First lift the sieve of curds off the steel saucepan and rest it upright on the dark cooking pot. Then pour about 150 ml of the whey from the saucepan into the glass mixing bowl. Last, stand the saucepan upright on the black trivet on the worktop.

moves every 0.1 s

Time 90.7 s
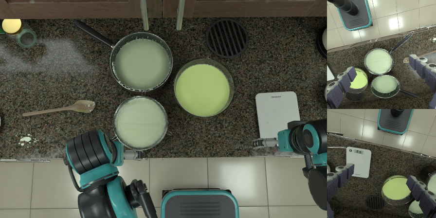C579 R581718263500600500400500499116e598617166 L467699254500600500400500498116e508616157

R501499499500500500483 L501498499500500500487
R497499500501500501500 L500500499501501500500
R492501503502499502466 L498503500502503499474
R483503507504498504500 L495507501503506498500
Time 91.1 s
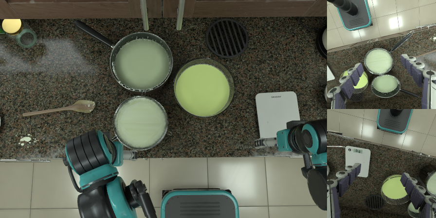C579 R579718264499600501400499498084e598617166 L466700254500600501400500500089e508616157

R475505511506497506468 L493511502505510498485
R467507515508496508500 L489515503506513497500
R460509518510496510476 L487519504508516496484
R453511521511495512500 L485522505509518495500
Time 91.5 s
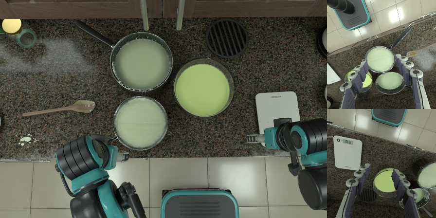C579 R569721269491599509401491494046e597617168 L463705255505600507401504514063e507616158

R449512523512495513477 L484524506510519495485
R446512524513494513500 L483525506510520495500
R444513525513494514500 L484526506510520495500
R443513525514494514500 L484526506510521495500
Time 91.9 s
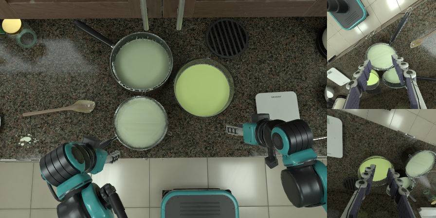C579 R552725277476595521403479486030e594618173 L457714258513598516407507535050e503617162

R443513526514494514500 L484525506510521495500
R444512525514494514500 L483525506511521495500
R444512526514494514500 L483525506511521495500
R444512525513494515500 L483525506511520495500
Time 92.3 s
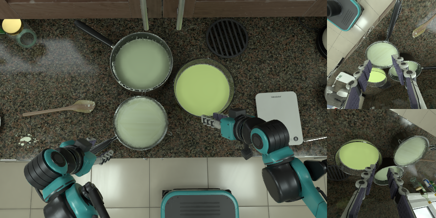C579 R534730285462587532408468476030e590621180 L452722260523595523418507556050e497619169

R445512525513494514500 L484525506510520495500
R446512525513494514500 L485525505510520495500
R448511524513495513500 L485525505510520496500
R452510521512495513500 L486523505509519496500
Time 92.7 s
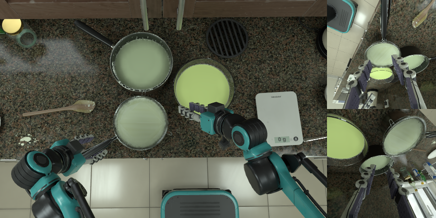C579 R517734293448575540415460465030e584626190 L447731262534590526432504573050e488623176

R458508518510496511500 L487520504508517496500
R466507515509496509500 L490515503506514497500
R473505512507497507500 L493511502505511497500
R482503508505498505500 L496507501
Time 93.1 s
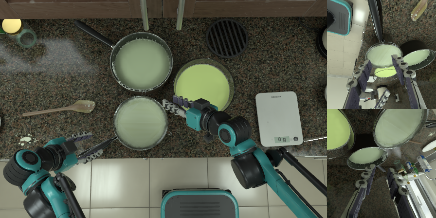C579 R506737298440566545421456458030e579632197 L443736264541587527444501583050e480628182

L498503500502504499500
hold
hold
hold
hold
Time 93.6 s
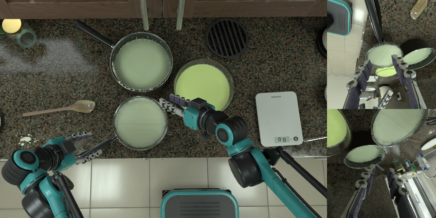C579 R504737299438564545422455457030e577633199 L443737264542587527446500584050e478629183

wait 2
R502497498 L502497498
R502496498 L502496498
hold
L502497498
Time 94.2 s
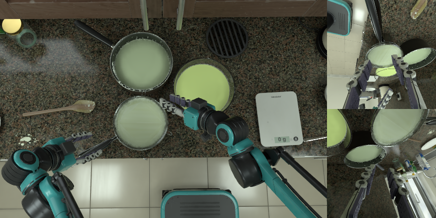C579 R504737299438564545422455457030e578633199 L443737264542587527446500584050e478629183

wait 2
R501500499 L501500499
R502505499e499509503 L501505499e499508502
R502513499e499517502 L501513499e499517502
R501523499e499526503 L501523499e499525502
